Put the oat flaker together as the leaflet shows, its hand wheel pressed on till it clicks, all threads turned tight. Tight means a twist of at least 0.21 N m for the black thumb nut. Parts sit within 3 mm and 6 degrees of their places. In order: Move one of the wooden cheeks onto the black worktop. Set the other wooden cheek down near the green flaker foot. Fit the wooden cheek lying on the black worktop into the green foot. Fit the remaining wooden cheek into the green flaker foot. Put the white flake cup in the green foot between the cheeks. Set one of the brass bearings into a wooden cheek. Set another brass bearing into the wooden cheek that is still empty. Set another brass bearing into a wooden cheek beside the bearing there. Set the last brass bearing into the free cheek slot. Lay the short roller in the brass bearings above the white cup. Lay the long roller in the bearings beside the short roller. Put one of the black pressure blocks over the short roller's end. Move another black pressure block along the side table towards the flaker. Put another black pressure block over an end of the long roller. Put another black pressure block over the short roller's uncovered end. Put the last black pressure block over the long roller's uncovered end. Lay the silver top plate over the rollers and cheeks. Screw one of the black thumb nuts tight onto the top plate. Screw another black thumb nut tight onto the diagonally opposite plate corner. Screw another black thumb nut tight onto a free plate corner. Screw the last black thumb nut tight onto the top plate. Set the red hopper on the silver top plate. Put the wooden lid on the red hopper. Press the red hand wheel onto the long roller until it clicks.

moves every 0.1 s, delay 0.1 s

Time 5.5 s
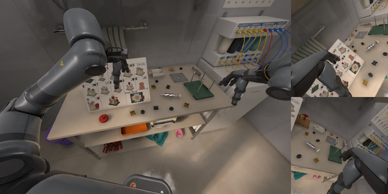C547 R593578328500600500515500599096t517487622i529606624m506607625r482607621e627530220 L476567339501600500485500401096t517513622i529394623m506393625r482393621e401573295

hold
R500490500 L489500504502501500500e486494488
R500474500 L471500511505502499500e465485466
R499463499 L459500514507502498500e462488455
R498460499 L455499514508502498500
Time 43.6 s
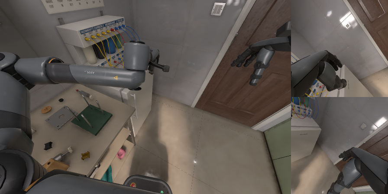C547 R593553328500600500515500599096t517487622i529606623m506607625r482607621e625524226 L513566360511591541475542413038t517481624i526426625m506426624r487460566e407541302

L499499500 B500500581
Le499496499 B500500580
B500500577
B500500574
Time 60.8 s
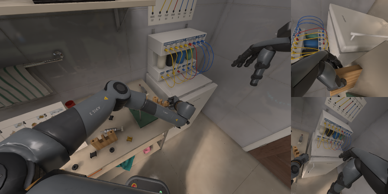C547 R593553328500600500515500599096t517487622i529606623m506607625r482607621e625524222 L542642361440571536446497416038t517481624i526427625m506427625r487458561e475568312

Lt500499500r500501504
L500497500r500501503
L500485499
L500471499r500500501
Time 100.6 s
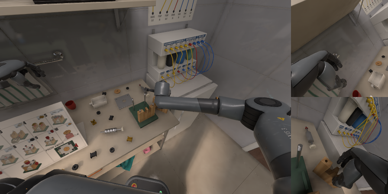C547 R531638367500600500545500589040t517518624i526575625m506574625r485575621e592569292 L388567334495591542510542410038t517480624i526426625m506426625r487460567e384556204

R500524499t500504500i500495500m500494500r501494500
R500520499t500504500i500495500m500494500r501494500
R501515500t500504500i499495500m500494500r501494500
R500508500t500504500i499495500m500494500r501494500
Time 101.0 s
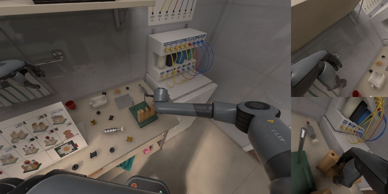C547 R531647367500600501545499589029t517522624i526569625m506567625r486567621e590573292 L388566334495591542510542410038t517480624i526426625m506426625r487460567e384556205

Rt500505500i499495500m500494500r501494500
Rt500505500i499494500m500499499r501494500
Rt500505500i499494500r501494499
Rt500499500i500496500r501494499
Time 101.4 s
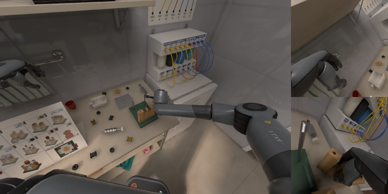C547 R531648367500600501545499589020t517526624i525563625m506562625r486560622e590574292 L388566334495591542510542410038t517480624i526426625m506426625r487460567e384556205

Rt501517495i499491497m500493498r500497499
Rt504534487i499484493m500489497r500495498
Rt506545478i498477489m500486495r500494497
hold
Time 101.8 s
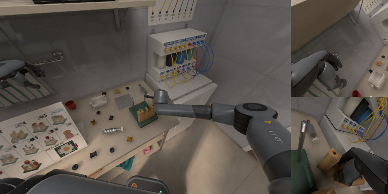C547 R531648367500600501545499589016t517528623i525561625m506560624r486558621e590574292 L388566334495591542510542410038t517480624i526426625m506426625r487460567e384556204

Ri498475489m500487494
Rm500486494
hold
hold
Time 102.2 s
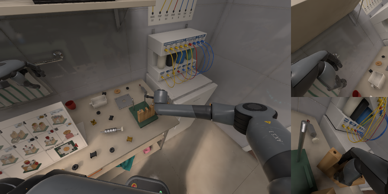C547 R531648367500600501545499589015t517529623i525562625m506560624r486558621e590574292 L388566334495591542510542410038t517480624i526426625m506426625r487460567e384556204

R500488500
R500474500
R500459500e508480502
R500449500e509474502
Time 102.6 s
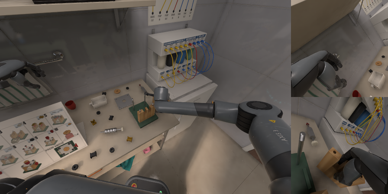C547 R531639367500600501545499589015t517529623i525562625m506560624r486558621e592569292 L388566334495591542510542410038t517480624i526426625m506426625r487460567e384556204

R499444500e508473502
R498444500500499500500e506474502
R493446500500495499500e503476502
R487449501500491499500e499476503
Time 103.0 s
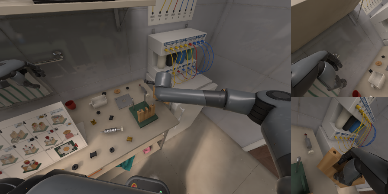C547 R529615367500600501542499591015t517529623i525562625m506560624r486558621e595558293 L388566334495591542510542410038t517480624i526426625m506426625r487460567e384556204

R481460500499486499500e496481504
R476471500499482498500e494484505
R474482500500481498500
R474488501500481498500
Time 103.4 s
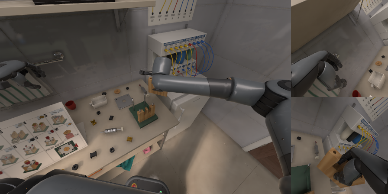C547 R520602367503600501519499598015t517529623i525562625m506560624r486558621e593551294 L388566334495591542510542410038t517480624i526426625m506426625r487460567e384556205

R474492501500481498500
R474496500500481498500
R474498500500481498500
R475499500500481499500
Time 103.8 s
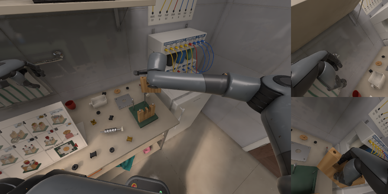C547 R509600368506600502490499600015t517529623i525562625m506560624r486558621e588550296 L388566334495591542510542410038t517480624i526426625m506426625r487460567e384555205

R475499500500481499500e491496504
R475499500500481498500
R474499500500481498500t505542479i498475488m500485493
R474500500500481499500
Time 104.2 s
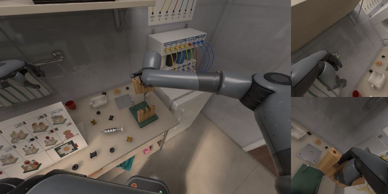C547 R498600368508600504462500593015t517529623i525562625m506560624r486558621e583549298 L388566334495591542510542410038t517480624i526426625m506426625r487460567e384556204

R475503500500482499500
R479507500500484499500
R487510500500490499500
R496511500
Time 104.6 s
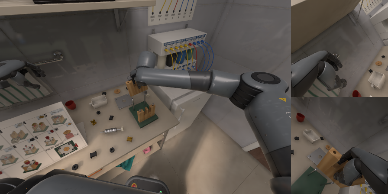C547 R489603368509599505442501582015t517529623i525562625m506560624r486558621e578551300 L388566334495591542510542410038t517480624i526426625m506426625r487460567e384556204

R500507499
R501502499
hold
R500499500
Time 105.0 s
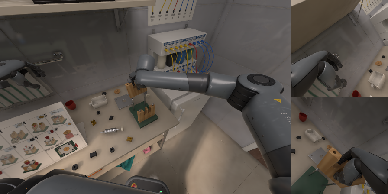C547 R489605368509599505442501582015t517529623i525562625m506560624r486558621e578552300 L388566334495591542510542410038t517480624i526426625m506426625r487460567e384556204

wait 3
R500500499
R500502498500499500500
R501505498499498500500
R501505499499497500500
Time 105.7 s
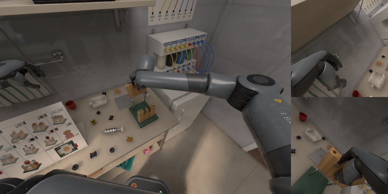C547 R489606367509599505442501581015t517529623i525562625m506560624r486558621e578553300 L388566334495591542510542410038t517480624i526426625m506426625r487460567e384556204

R501505499
R501504498500499500500
R500503499t504542479m500484492r500495498
R500502500
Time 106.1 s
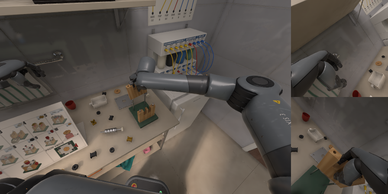C547 R489608367509599505440501580015t517529623i525561625m506560624r486558621e578554300 L388566334495591542510542410038t517480624i526426625m506426625r487460567e384556204

R500503500
R500504499
R500505499
R500504500499500501500
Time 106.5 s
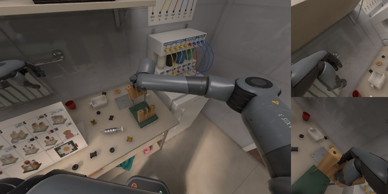C547 R489610367509599505440501580015t516529623i525561625m506560624r486559621e578555300 L388566334495591542510542410038t517480624i526426625m506426625r487460567e384556204

R501503500498500503500
R502501501498499503500e505499498
R502501501499498503500
R501500501499500502500
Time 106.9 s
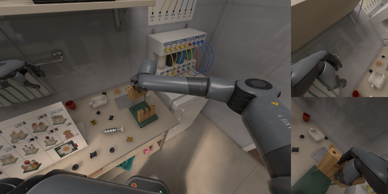C547 R490611367506600503439501579015t516529623i525561625m506560624r486559621e580555299 L388566334495591542510542410038t517480624i526426625m506426625r487460567e384556204

R501500500499502502500
R501500500
R501501500499500502500
R501501501499499503500
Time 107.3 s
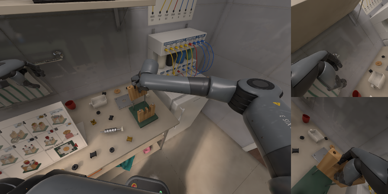C547 R490611368503600502440501580015t516529623i525561625m506560624r486559621e580556299 L388566334495591542510542410038t517480624i526426625m506426625r487460567e384555204

R502502501498499503500t506541480
R501502500
R500503500499500501500
R500504500
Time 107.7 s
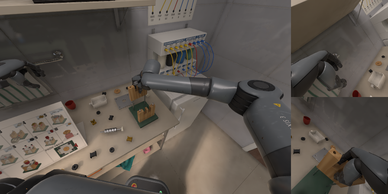C547 R490612368500600499439501579015t517529623i525561625m506560624r486559621e581557299 L388566334495591542510542410038t517480624i526426625m506426625r487460567e384555205

R500505500
R500505499
R500499499
hold
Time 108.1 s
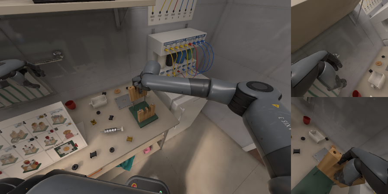C547 R490614368500600499439500579015t517529623i525561625m506560624r486559621e581557299 L388566334495591542510542410038t517480624i526426625m506426625r487460567e384556205

hold
hold
hold
hold
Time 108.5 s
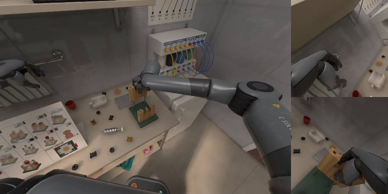C547 R491613368500600499439501579015t517529623i525561625m506560624r486559621e581557299 L388566334495591542510542410038t517480624i526426625m506426625r487460567e384555205

R499500501
hold
R499500500
hold
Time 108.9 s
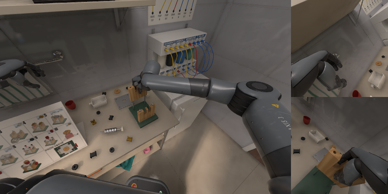C547 R490614368500600499439501579015t517529623i525561625m506560624r486559621e581557299 L388566334495591542510542410038t517480624i526426625m506426625r487460567e384555205

R498500499i498476489m500483491
R499500498
R500500497
hold
R500500499
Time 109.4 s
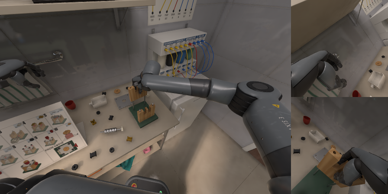C547 R491614368500600499439501580015t517529623i525561625m506560624r486559621e581557299 L388566334495591542510542410038t517480624i526426625m506426625r487460567e384555204

R501500500
hold
R500500501
hold
R499500501
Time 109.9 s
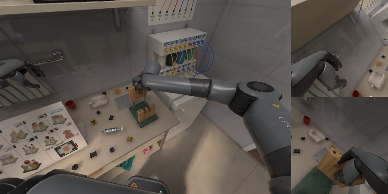C547 R491614368500600499439501579015t517529623i525561625m506560624r486559621e581557299 L388566334495591542510542410038t517480624i526426625m506426625r487460567e384555205

hold
R499500499
hold
hold
hold
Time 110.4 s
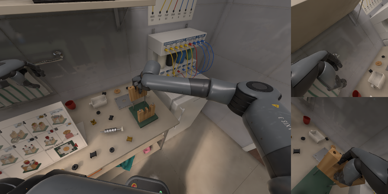C547 R490614368500600499439501579015t517529623i525561625m506560624r486559621e581557299 L388566334495591542510542410038t517480624i526426625m506426625r487460567e384555205

R500501499
R500503499
R499505499
R500499500
R500499500500500500500
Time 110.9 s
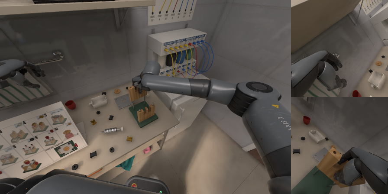C547 R490613368500600499439501579015t517529623i525561625m506560624r486559621e581558299 L388566334495591542510542410038t517480624i526426625m506426625r487460567e384555205

hold
hold
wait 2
R499500501
R499501502
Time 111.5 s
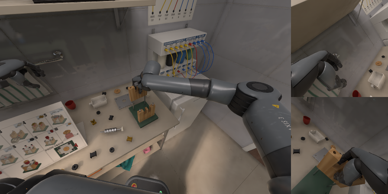C547 R490614368500600499439500579015t517529623i525561625m506560624r486559621e581558299 L388566334495591542510542410038t517480624i526426625m506426625r487460567e384555205

R498501501
R498501500
R497501499
R497500498
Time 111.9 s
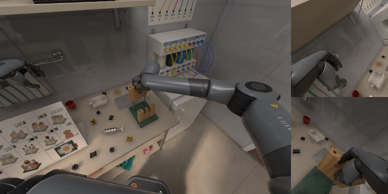C547 R490614368500600499439500580015t517529623i525561625m506560624r486559621e580558299 L388566334495591542510542410038t517480624i526426625m506426625r487460567e384556205

R498500497t506542480m500483491r500496499
R499501497
R499501497
R500501497
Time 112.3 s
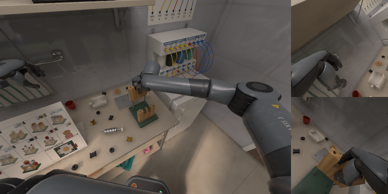C547 R490614368500600500439500580015t517529623i525561625m506560624r486559621e581558299 L388566334495591542510542410038t517480624i526426625m506426625r487460567e384555204

R501501498
R501501499
R501501500
R501501501
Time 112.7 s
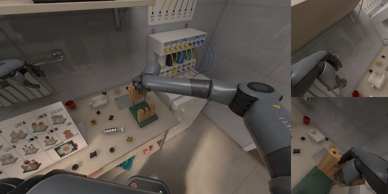C547 R491614368500600500439500579015t517529623i525561625m506560624r486559621e582558299 L388566334495591542510542410038t517480624i526426625m506426625r487460567e384555205

R501501502
R500501503
R499500502 L501500501
R498498501
